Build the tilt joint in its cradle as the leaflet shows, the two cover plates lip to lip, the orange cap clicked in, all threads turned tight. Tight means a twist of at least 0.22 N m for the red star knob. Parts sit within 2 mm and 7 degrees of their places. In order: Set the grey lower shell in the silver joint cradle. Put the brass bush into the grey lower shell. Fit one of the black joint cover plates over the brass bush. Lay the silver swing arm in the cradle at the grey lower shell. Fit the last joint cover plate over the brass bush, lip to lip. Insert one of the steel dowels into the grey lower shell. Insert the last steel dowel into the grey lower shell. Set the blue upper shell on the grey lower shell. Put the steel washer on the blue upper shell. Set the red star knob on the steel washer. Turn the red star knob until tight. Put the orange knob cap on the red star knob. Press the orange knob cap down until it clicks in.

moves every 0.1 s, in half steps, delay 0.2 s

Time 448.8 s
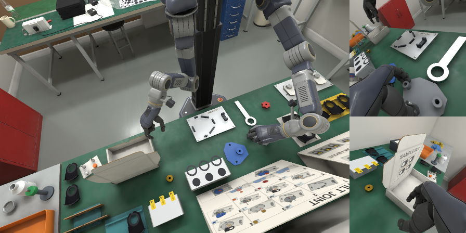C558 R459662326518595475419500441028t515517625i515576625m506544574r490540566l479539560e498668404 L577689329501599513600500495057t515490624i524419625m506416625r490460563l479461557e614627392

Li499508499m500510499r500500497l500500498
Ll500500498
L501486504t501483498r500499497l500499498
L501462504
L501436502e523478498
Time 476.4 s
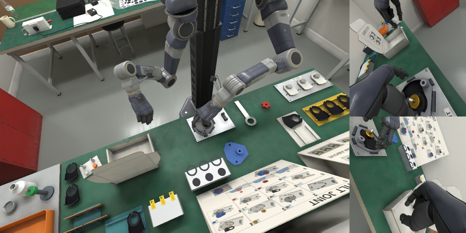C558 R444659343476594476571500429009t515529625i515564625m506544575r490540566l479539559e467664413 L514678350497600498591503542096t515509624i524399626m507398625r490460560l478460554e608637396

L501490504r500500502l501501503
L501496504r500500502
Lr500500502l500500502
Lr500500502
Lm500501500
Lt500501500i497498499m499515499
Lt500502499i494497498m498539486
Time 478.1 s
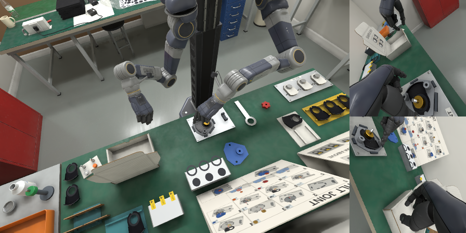C558 R444659343476594476571500429009t515529625i515564625m506544575r490540566l479539559e467664414 L515672351498600498591503542061t515504624i515401625m506456574r490460566l479461559e609634394

L592490527488504492500t500487500i500512500e574508536
L598496527486504492500t500487500i500511500e577508546
L599500529486504492500t500490500i500512500e576512554
L597500530486504492500t500498500i500504500r500500499e571512563
L597500530486504490500i500502500r501500500e567508569
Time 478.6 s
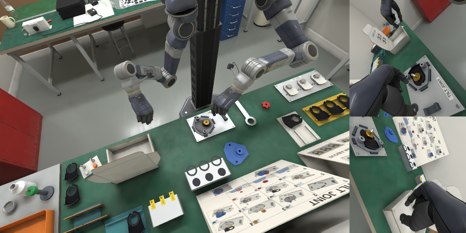C558 R444659343476594476571500429009t515529625i515564625m506544575r490540566l479539559e467664414 L537669356503599487592502539030t515484625i515420625m506456574r490460566l479461559e626635403

L597502530488504492500t500501500i500502500e563506577
L594508528488504492500t501495499i501507499m500500499r500500499l500500499e557508581
L586520525489502493500t500499500i500502500m500500501r499500500l500500501e547508585
L563536519492502495500t500494499i500505499m500500499r499500499l500500499
L537554512494502496500t500501500i500499500m500500501r500500501l500500501
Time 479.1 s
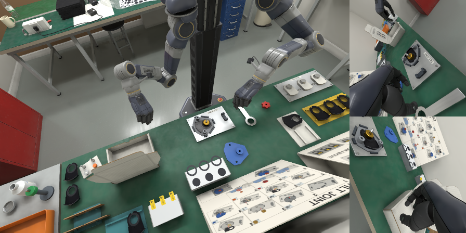C558 R444659343476594476571500429009t515529625i515564625m506544575r490540566l479539559e467664414 L560669362509596475593501536025t515481624i515426625m506457573r491460566l479461559e644638423

L515558505t500496500i500503500m501500500r500500499l500500499
L505552502t500501501i500498501m500500501r500500501l500500501
L501536502
Lt500502500
hold
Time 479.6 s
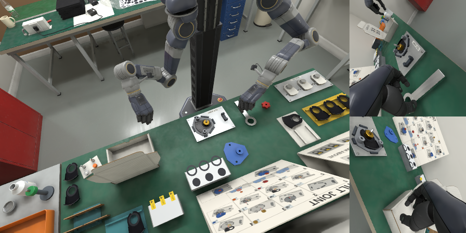C558 R444659343476594476571500429009t515529625i515564625m506544575r490540566l479539559e467664413 L570682365511595470594500535020t515478624i515428625m506457574r490460565l479461559e647643437

L501498502
hold
L501508502
L499522503
L499530503
L499528503
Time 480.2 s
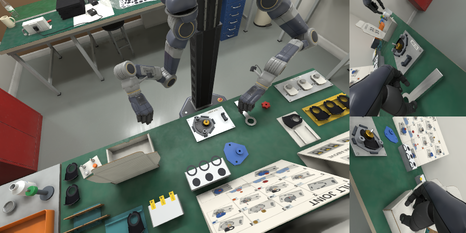C558 R444659343476594476571500429009t515529625i515564625m506544575r490540566l479539559e467664413 L570685365511595470594500535023t515480624i516427626m506457574r490460566l479461560e646644438

L500520500
hold
L501502502
Li499500500
hold
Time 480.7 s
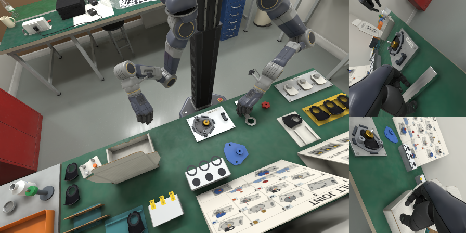C558 R444659343476594476571500429009t515529625i515564625m506544575r490540566l479539559e467664413 L569691364511595470594500535023t515480624i516427626m506457574r490460566l479461560e645646440

Lt500495500i500505500
Li500506500
hold
Lt500496500i500507500
Lt500496500i500507500
Li501508499
Lt500501500i501509499
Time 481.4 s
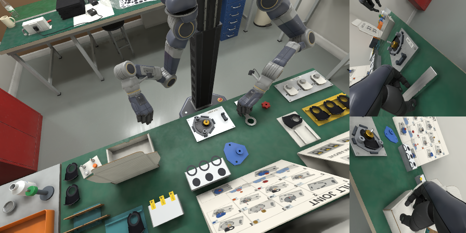C558 R444659343476594476571500429009t515529625i515564625m506544575r490540566l479539559e467664413 L569691364511595470594500535016t515475624i515431626m506457574r490460566l479461560e645646440

Li501508499
Lt501494499i501507498r500500499l500500499
Lt502485496i502511496m500500497r500500497l500500497
L503502503t502479494i503515494l501500497
Lt502481495m500500497r500500497
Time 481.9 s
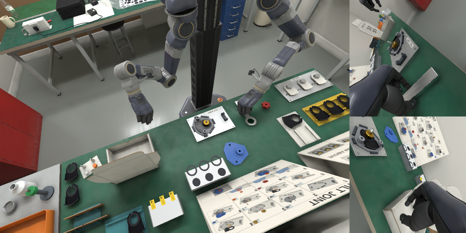C558 R444659343476594476571500429009t515529625i515564625m506544575r490540566l479539559e467664413 L569691364511595470594501535012t515475625i515438626m506457574r490460566l479461560e645646440

Li503516494m500500497r500500497l501499498
Li502517494m500500497l501499498
Lm500500497r500500497l500500498
Lt502484495m500500497l500500498
Lm500500497r500499497l500500498
L501488502
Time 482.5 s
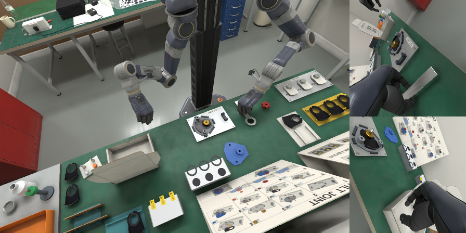C558 R444659343476594476571500429009t515529625i515564625m506544575r490540566l479539559e467664413 L569691364511595470594500535009t515471624i515438625m506456568r490460560l479460555e645646440

L501464502m500500497r500499498l500499498
L501438502
L501420502t501488497i502512497m500499498r500499498
L494418502500506500500t501487496i502513496l500499499
L485428499500516500500t501485496i502515495m500499499r500499499e514458452
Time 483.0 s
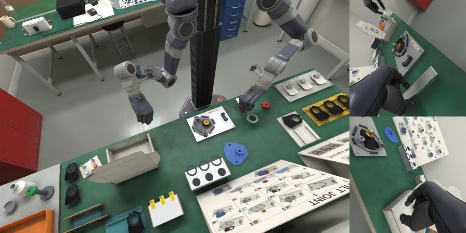C558 R444659343476594476571500429009t515529625i515564625m506544575r490540566l479539559e467664413 L570682364511595470594500535009t515471624i515438625m506456564r490459557l478459552e646644438

L478450498500526500500t501483495i503517494r499498499
L474476495500534500500
L472492494500536500500
L470498494500536500500
L471500496500536500500
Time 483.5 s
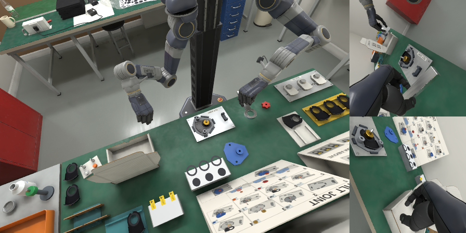C558 R444659343476594476571500429009t515529625i515564625m506544575r490540566l479539559e467664414 L565668363506595469598500518010t515471624i515438625m506455563r490457556l478458551e649635426

L471498496500536500500
L470498494501536502500
L470500494501536502500
L472498494498536501500
L473498495498536501500e474484459
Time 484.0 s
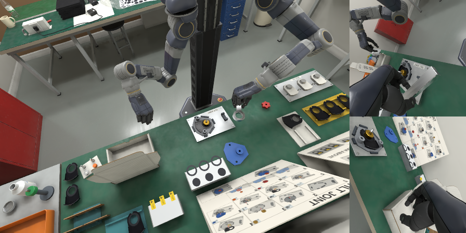C558 R444659343476594476571500429009t515529625i515564625m506544575r490540566l479539559e467664414 L555668361494595470598500480010t515471624i516438625m506455563r490457556l478458551e644631416

L471498496500536500500
L470498494500534500500
L470498494500534500500
L472498494500536500500
L472498494500536500500
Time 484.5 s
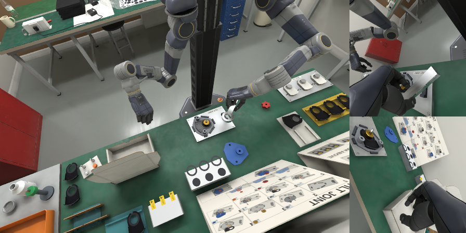C558 R444659343476594476571500429009t515529625i515564625m506544575r490540566l479539559e467664414 L547668359484595473586500448010t515471624i516438625m506455563r490457556l478458551e636628405

L470498494500536500500
L470498494498536501500
L472498494498536501500e447476462
L472500494500536500500
L470502494499536498500
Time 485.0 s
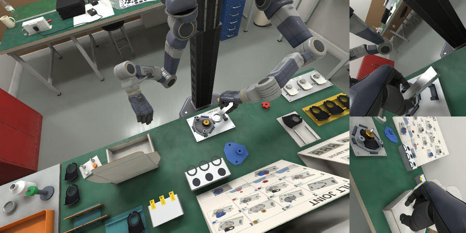C558 R444659343476594476571500429009t515529625i515564625m506544575r490540566l479539559e467664414 L538668357475595480563500422010t515471624i516438625m506455563r490457556l478458551e623625394

L473514495500532500500
L477530496500526500500
L487544499500518500500
L496548501
L501536504
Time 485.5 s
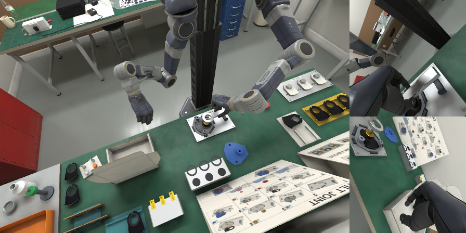C558 R444659343476594476571500429009t515529625i515564625m506544575r490540566l479539559e467664414 L530673355471595489537501407010t515471624i516438625m506455563r490457556l478458551e607621387

hold
hold
hold
L501498502
L500498500
L500498500501502502500
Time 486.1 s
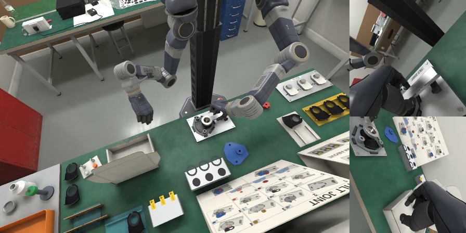C558 R444659343476594476571500429009t515529625i515564625m506544575r490540566l479539559e467664414 L530680355471595489536501407010t515471624i516438625m506455563r490457556l478458551e604624388

L500500500503502501500
L500508500
L501514502
L503516503e498500501
L503516503
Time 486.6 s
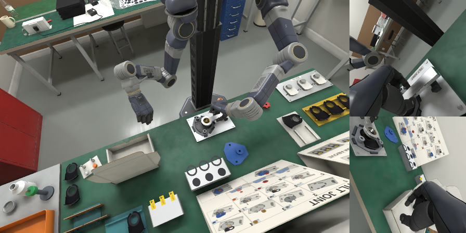C558 R444659343476594476571500429009t515529625i515564625m506544575r490540566l479539559e467664414 L530681355470595491535502406010t515471624i516438625m506455563r490457556l478458551e602624388

L501516502
L501512502
L501504504t502483495
hold
hold
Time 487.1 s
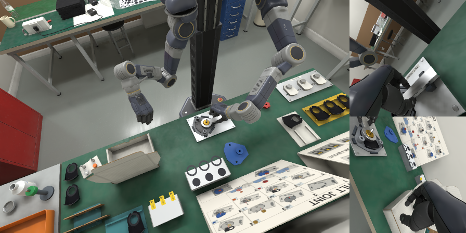C558 R444659343476594476571500429009t515529625i515564625m506544575r490540566l479539559e467664414 L530685355470595491535502406009t515471624i516438625m506455563r490457556l478458551e601625388

hold
Lt501491498i501509498
Lt499500500i500501500
L501500502t500502500i500499500
L501500502t500503500i500498500
Lt500503500i500497500
Lt500506500i500492500m500500502r500501502l500501501
Lt500504500m500503504r501504504l501502505
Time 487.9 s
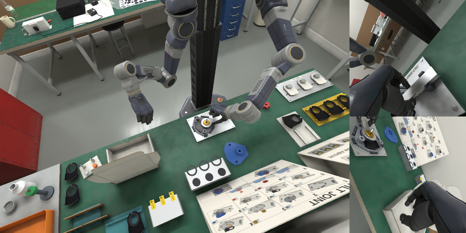C558 R444659343476594476571500429009t515529625i515564625m506544575r490540566l479539559e467664414 L530685355470595491535502406013t515473624i515436626m506455563r490457556l478458551e601625388

Lm500502507r500501505l500501503
Lm500501507r500501503l501502503
Lm500499506r500499504l501502503
Lm500499504
Lm500500502r500499503
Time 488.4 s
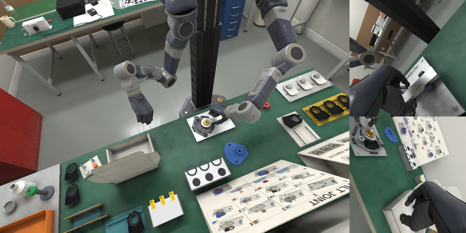C558 R444659343476594476571500429009t515529625i515564625m506544575r490540566l479539559e467664414 L530686355470595491535502406020t515478624i515428626m506457568r490459560l478460555e601625388

Lm500500502r500500502l500500502
hold
Lr500501501
L501484502t500508500i499492499r500501501l500499501
L501460502t500516500i499484499
L510438503500496500500t500523500i499478500
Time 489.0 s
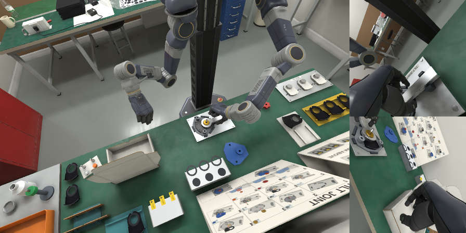C558 R444659343476594476571500429009t515529625i515564625m506544575r490540566l479539559e467664414 L530686355470595491535502406021t515479624i515427626m506457574r490459565l479462559e601625388

L520426501500490500500t500524499i500477499e536474495
L539436500501482497500t501517499i501485499e552478502
L562462500502474493500i501493499e568492515
L577484499503466492500e574504525
L580494497504464494500t500501500i500499500e572508531
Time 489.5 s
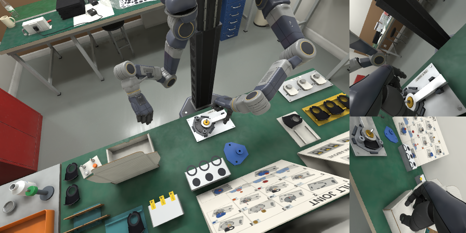C558 R444659343476594476571500429009t515529625i515564625m506544575r490540566l479539559e467664414 L533672354471595489540502408063t515506624i514399625m506457574r490460566l478461560e610620388

L578498498504464494500e567508535
L578500498503464492500e563506536
L578500498503464492500e557506536
L578498496506464493500e553502538
L578498496507464495500
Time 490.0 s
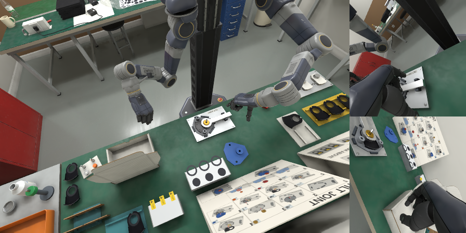C558 R444659343476594476571500429009t515529625i515564625m506544575r490540566l479539559e467664414 L556669353483597484570500428070t515512623i515396624m506457574r490460566l478461560e629622397

L578498498507466495500
L578500498507466495500
L580500495507464495500e538498539
L580498495507464495500e536494538
L580498495507464495500e533494537
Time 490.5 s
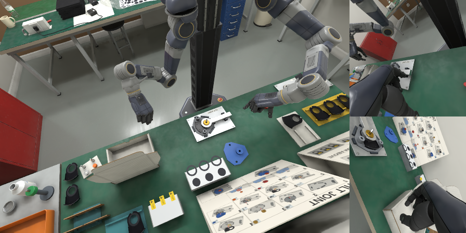C558 R444659343476594476571500429009t515529625i515564625m506544575r490540566l479539559e467664414 L578669352493599486590500455070t515512623i515397625m506457574r490460566l478461560e643623408

L578498496507464495500
L578500496507464497500
L580498495507464497500
L580500495507464497500e521490528
L579502494506466500500
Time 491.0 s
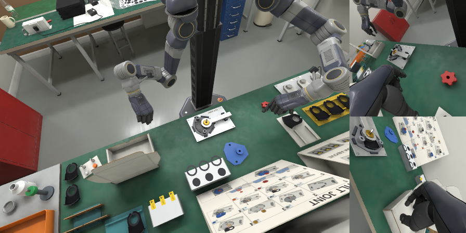C558 R444659343476594476571500429009t515529625i515564625m506544575r490540566l479539559e467664413 L599669350501600492599499489070t515512623i515397625m506457574r490460566l478461560e651623419

L579506494506466500500
L570520497506468500500
L552542497506476500500
L532554499504486499500
L511554502e493516503
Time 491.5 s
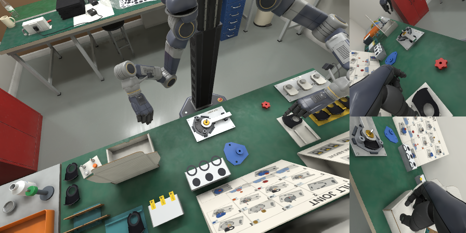C558 R444659343476594476571500429009t515529625i515564625m506544575r490540566l479539559e467664414 L621671349502600500598498521070t515512623i515397625m506457575r490460566l478461560e656622426

L501538502
L499516503
hold
hold
hold
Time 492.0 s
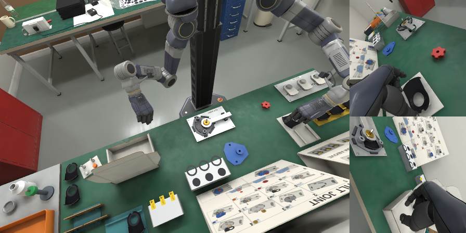C558 R444659343476594476571500429009t515529625i515564625m506544575r490540566l479539559e467664414 L625682348503600502596497527070t515512623i515397625m506457575r490460566l478461560e654626427

hold
L498498501
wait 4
Li502498500m499499511
Li506498500m498490532
Lt500501500i507498500m499461546
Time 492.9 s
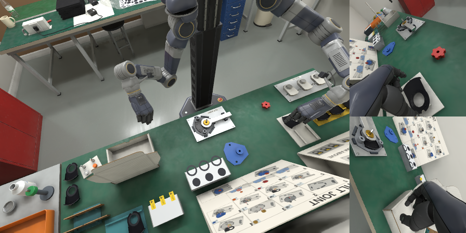C558 R444659343476594476571500429009t515529625i515564625m506544575r490540566l479539559e467664414 L625682348503600502596497527070t515511623i515397624m506457575r490460566l478461560e654626427

Li506499500m501441536
Lm502457516
Lm502476501
Lm500490499
hold
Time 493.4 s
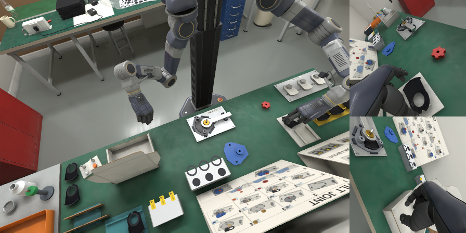C558 R444659343476594476571500429009t515529625i515564625m506544575r490540566l479539559e467664414 L625682348503600502596497527096t515512623i524394624m506404626r490460566l478461560e654626427

L499508503t500499500i500501500m500498500
L499522503500498500500
L499530503
L499528503
L499520503
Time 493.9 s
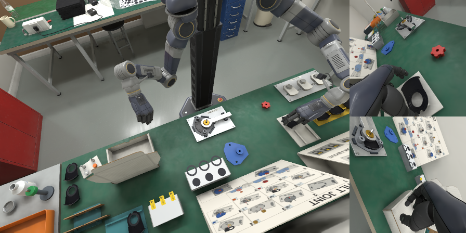C558 R444659343476594476571500429009t515529625i515564625m506544575r490540566l479539559e467664414 L624685348503600502596497528096t515511623i524395624m506395625r490460566l478461560e654627427

hold
hold
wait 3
Lt500497501i500502501m500502500
Lt500490501i500509501m500505500
Lt500491501i500508501m500505500
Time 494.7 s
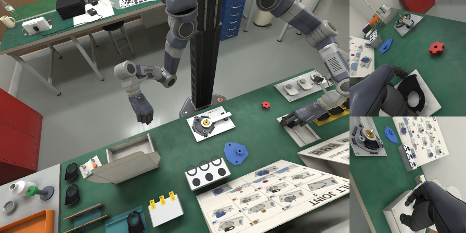C558 R444659343476594476571500429009t515529625i515564625m506544575r490540566l479539559e467664414 L624689349503600502596497528096t515511623i524395624m506395625r490460566l478461560e652629427

Lt500494500m500505500
Lt499500500i500499500m500505500
Lm500505500
Lm500505500
Lm500505500
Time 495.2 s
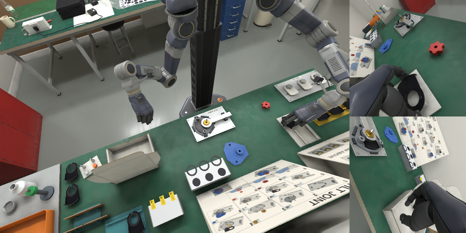C558 R444659343476594476571500429009t515529625i515564625m506544575r490540566l479539559e467664414 L624689349503600502596497528086t515503624i524402625m506402625r490460566l478461560e652629427

Lt500495501i500501500m500501500
Lt501490501i500503500m500502500r500500498l501500498
Lt501488501i500504501m500503500r500500497
Lt500491501m500505500r500500497l501500497
Li500505501m500507500r500500497
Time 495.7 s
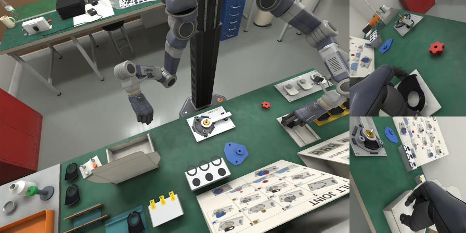C558 R444659343476594476571500429009t515529625i515564625m506544575r490540566l479539559e467664414 L624689349503600502596497528083t515502624i524403625m506404625r490460565l479461559e652629427

Lr500500497l501500497
Lm500506500r500500497
hold
L501484502t500490501i499503500m500505500r500499497l500500498
L501462502
